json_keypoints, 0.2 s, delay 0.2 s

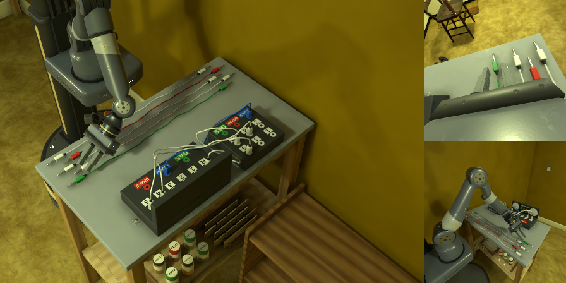R 469 -303 852, 2 -79 -62, -100 -2 0, 27. Base. Camera 1470 -729 2144, -47 46 -75, 68 73 2
{"arm": {"points": [467.1, -208.1, 925.8, 492.8, -302.0, 851.9, 446.0, -303.1, 851.7]}, "base": [0.0, 0.0, 0.000]}

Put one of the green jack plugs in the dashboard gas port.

{"arm": {"points": [472.9, -231.3, 896.6, 497.7, -325.4, 822.7, 451.0, -326.0, 822.6]}, "base": [-0.1, -0.2, 0.000]}
